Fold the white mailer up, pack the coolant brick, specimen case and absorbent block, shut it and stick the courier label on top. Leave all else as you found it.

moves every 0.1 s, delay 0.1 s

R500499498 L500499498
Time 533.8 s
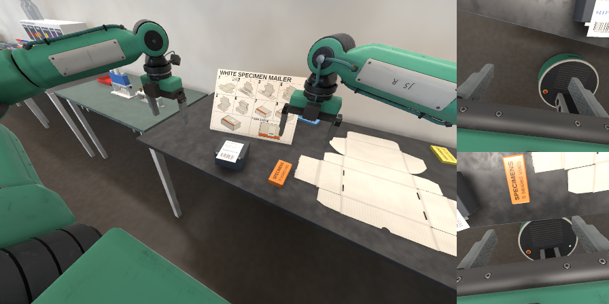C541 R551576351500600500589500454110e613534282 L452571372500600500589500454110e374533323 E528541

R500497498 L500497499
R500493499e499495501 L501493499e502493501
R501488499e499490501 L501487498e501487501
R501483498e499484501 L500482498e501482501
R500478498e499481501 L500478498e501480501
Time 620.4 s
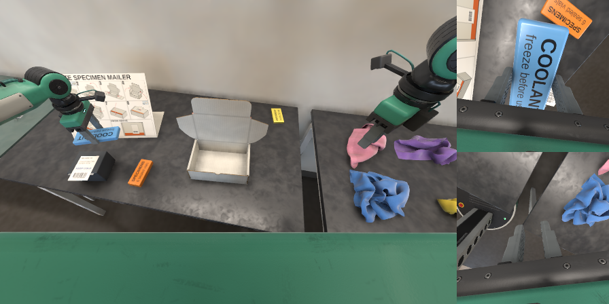C555 R582584316500600500586500551024e658556268 L381625352500600500519500402058e343560266 E500555

L560511481500505500500
L559511481500505499500e509504521
L558511481500505499500
L558510482500506499500
L558511482500506500500
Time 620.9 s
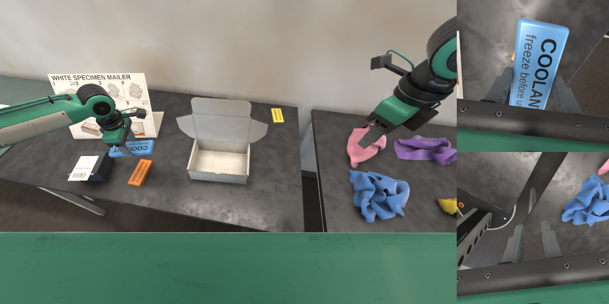C555 R582584316500600500586500551024e657556268 L413632342500600500510500400058e346563276 E500555

L559511485500505500500
L560511488500505500500
L560510494500505499500e533512542
L560509500500505499500e539511544
L559508506500506500500e544513543
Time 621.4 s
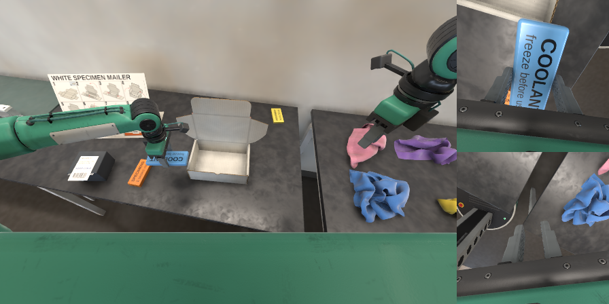C555 R582584316500600500586500551024e657556268 L445638337500600500500500400058e360570296 E500555

L559507511500506500500e549514541
L559507515500504499500e550511537
L558507517500503499500e553509534
L557506518501502500500
L553505516
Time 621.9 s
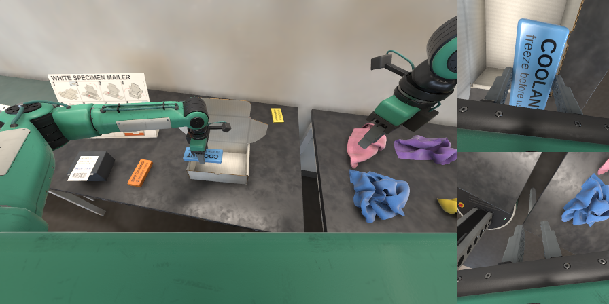C555 R582584316500600500586500551024e657556268 L477643345500600499492499400058e386577317 E500555

L533503510
L510500503
hold
hold
hold
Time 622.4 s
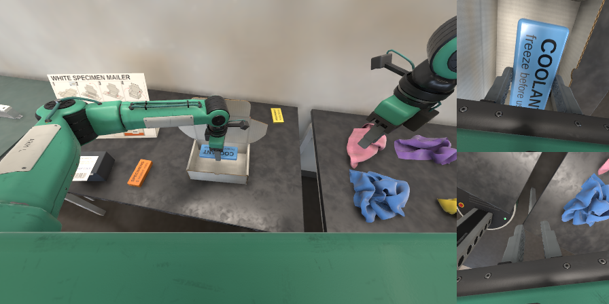C555 R582584316500600500586500551024e657556268 L489644349500600500491500400058e400579324 E500555

hold
L499499500
L497498499
L497498499
hold
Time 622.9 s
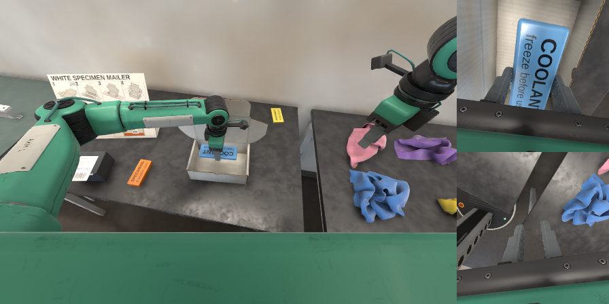C555 R582584316500600500586500551024e657556268 L489644349500600500491500400058e399579324 E500555

hold
hold
L499515498
L499530498
L499537498
L499536499e504516496
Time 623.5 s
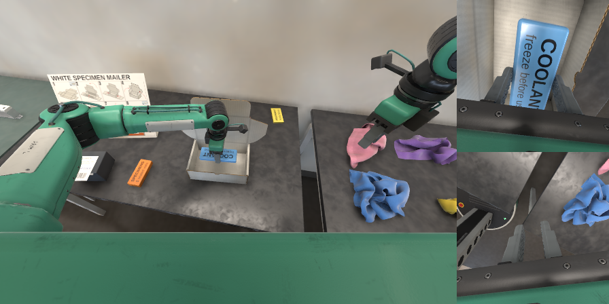C555 R582584316500600500586500551024e657556268 L489651349500600500491500400058e400583323 E500555

L499536498e505516496
L499534498e506516496
L499525499
L499514499
L499506499
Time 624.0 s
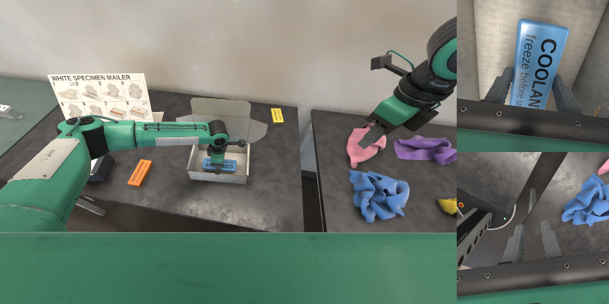C555 R582584316500600500586500551024e657556268 L489670349500600500491500400058e403591321 E500555

L500502499
L499502499
L499503499500500499516
hold
L500500499
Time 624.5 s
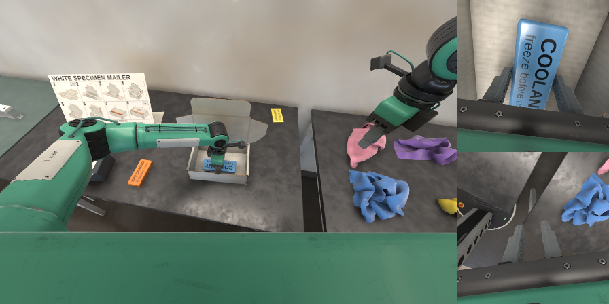C555 R582584316500600500586500551024e657556268 L488672349500600500491500400072e403593321 E500555

hold
hold
hold
hold
L499482499
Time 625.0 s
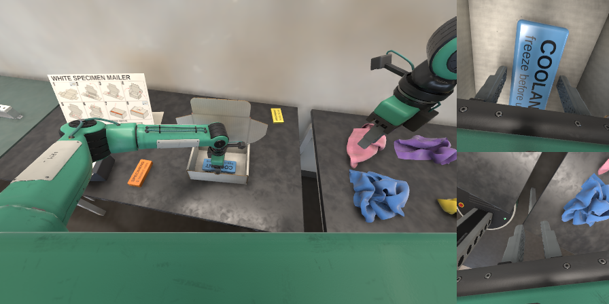C555 R582584316500600500586500551024e657556268 L489672349500600500491500400074e403593321 E500555

L499464499
L499456500
L499457499
L499458500e496477506
L495459499500498500500
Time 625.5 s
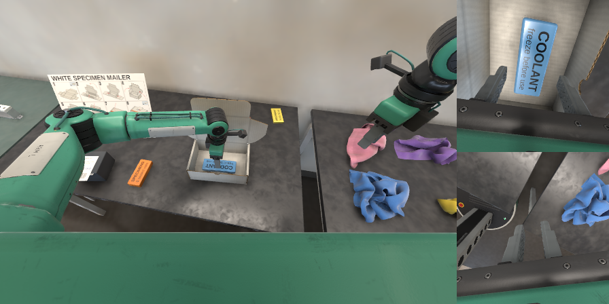C555 R582584316500600500586500551024e657556268 L489653349500600500491500400074e400585322 E500555

L476465497500490500500
L456471495499481500511
L445475494499473500500
L443478494500467500500
L442486494500465501500e454490470
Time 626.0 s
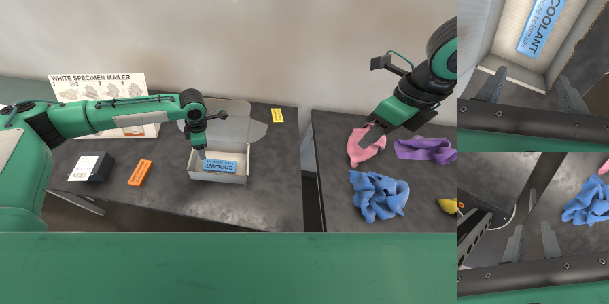C555 R582584316500600500586500551024e657556268 L470636347501600500524500403074e385576317 E500555

L442494493499465500500e457491467
L441502493499465500500
L442509493500465500500
L442514493500465501500
L442516494500465501500
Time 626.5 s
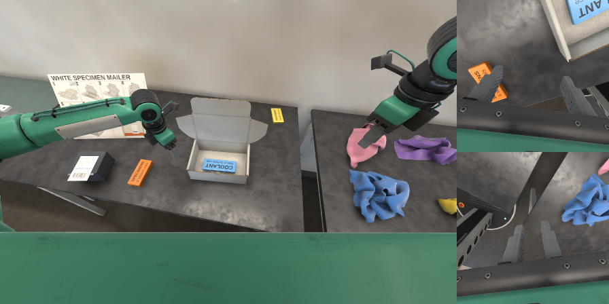C555 R582584316500600500586500551024e657556268 L439636344501600500579500439085e361573297 E500555

L443517494500466500500
L444518493500469500500e477496462
L443518493500481500500e480492464
L447516494
L467509496
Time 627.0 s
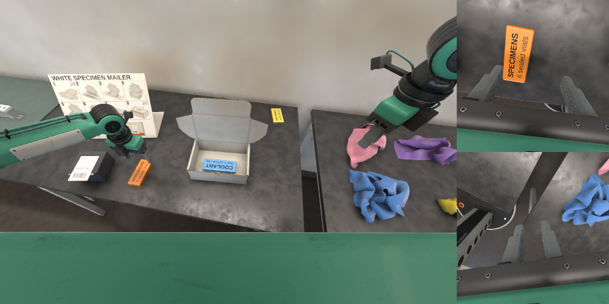C555 R582584316500600500586500551024e657556268 L408647340501600500599499485085e347571275 E500555

L489502498
hold
L502499500500500501500
hold
hold
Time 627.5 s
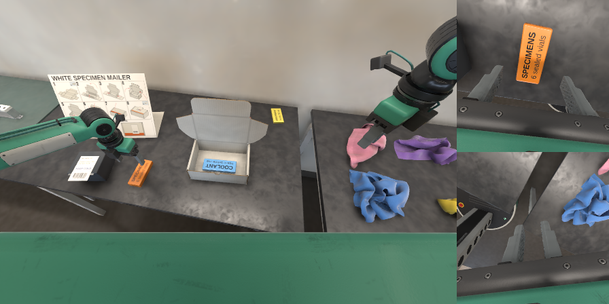C555 R582584316500600500586500551024e657556268 L402648340500600500599500484085e345570269 E500555

hold
hold
hold
L501499498
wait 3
L499520500500501500500
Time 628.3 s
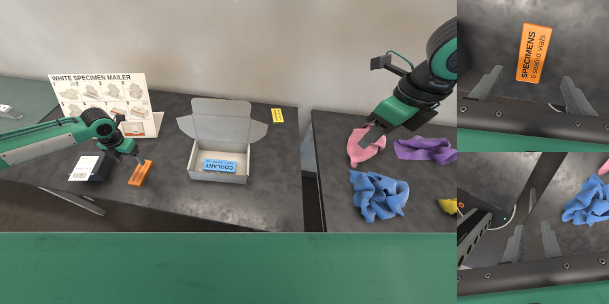C555 R582584316500600500586500551024e657556268 L402648340500600500599500484085e345570270 E500555

L499540500
L499548500500501500500
L500544499
L500532498
L500517499500500500496e504505506
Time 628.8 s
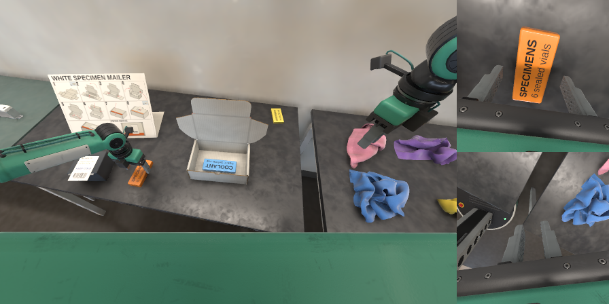C555 R582584316500600500586500551024e657556268 L402667340500600500599500483085e347577273 E500555

L500507499
L500503499
L500501499501500500496
hold
L500499499500500500496
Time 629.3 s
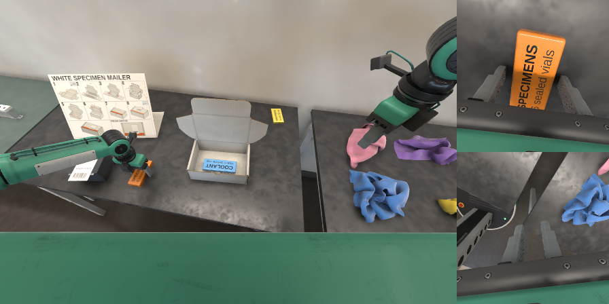C555 R582584316500600500586500551024e657556268 L402673340500600500599500483077e348579274 E500555

hold
L500499500500500500496
L500500500
L500500499500500500496
hold
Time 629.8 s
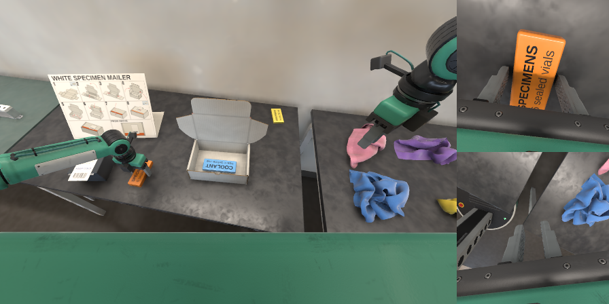C555 R582584316500600500586500551024e657556268 L402673340500600500599500483069e348579274 E500555

L500499499500500500496
L500499499
L500499499500500500496
hold
L500499499500500500496
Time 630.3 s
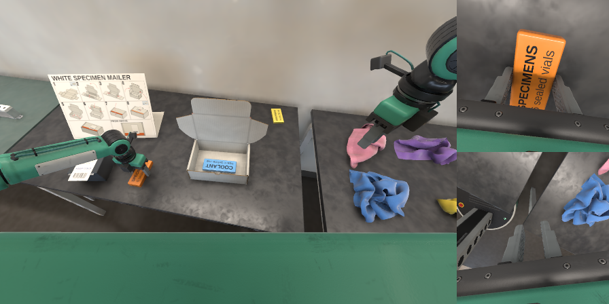C555 R582584316500600500586500551024e657556268 L402673340500600500599500483057e348579274 E500555

hold
L500499499500500500496
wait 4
L500492499
L500483499
L500469500
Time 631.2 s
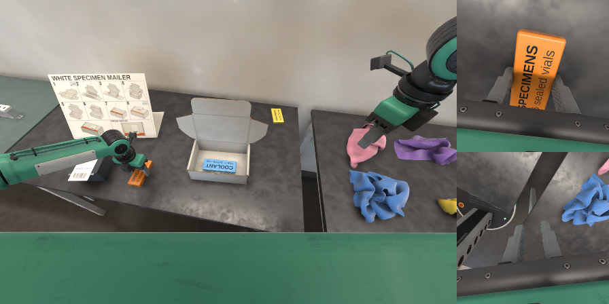C555 R582584316500600500586500551024e657556268 L402672340500600499599500483054e348578274 E500555

L504460500500501500500
L520462501500508500500
L539469503500516500500
L547473505500523500500e515500530
L548473505500528500500e517497533
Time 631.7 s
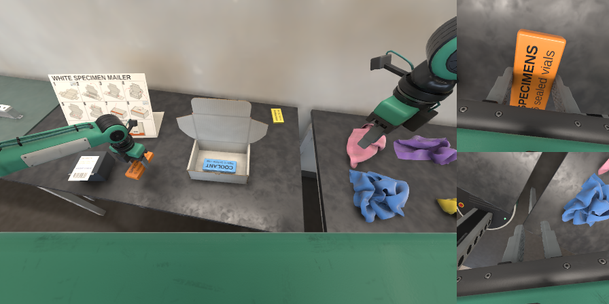C555 R582584316500600500586500551024e657556268 L411654341500600500596500471054e348575276 E500555

L548472503500530500500
L547473503500530500500
L548475503500530500500
L549477504500531500500
L551482504500530499500e533498537
